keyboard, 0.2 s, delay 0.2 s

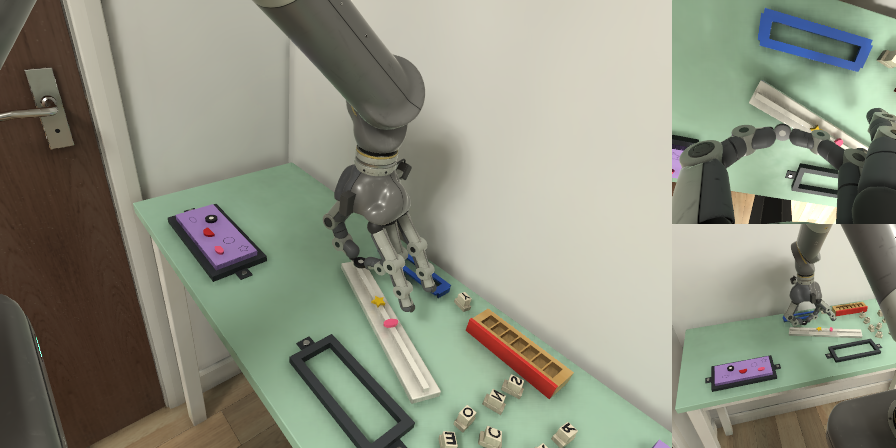R 75 444 553, 0 100 0, 74 0 -67, 16, tips 0 -22 158, 30 111 167, 0 17 161, -30 111 167. Camera 509, 4 56 83, 100 -7 0

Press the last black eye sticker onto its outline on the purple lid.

> a49 r3 w19 x15
